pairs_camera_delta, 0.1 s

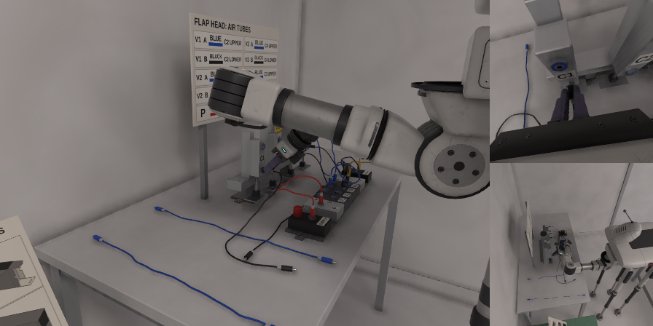R 74 16 1037, -57 61 55, 52 -25 82, 10. Base. Camera 1300, 1 -96 -28

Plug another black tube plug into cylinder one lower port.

position x=+0 y=-1 z=+0 rotation rx=-0.5 ry=+0.0 rz=+0.0 grip=+18 | base forward=+0 left=+0 turn_left=+0.0
